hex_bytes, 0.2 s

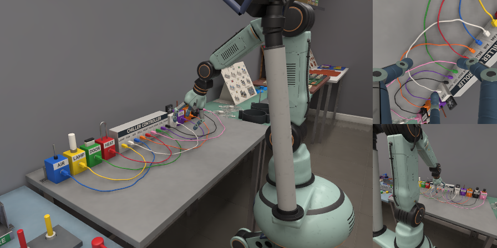R 2 393 1132, -35 91 24, -75 -42 51, 88, tips 0 -52 147, 45 26 146, -45 26 146. Base. Camera 1354, 0 34 94, 100 -1 0

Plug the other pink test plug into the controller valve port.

done
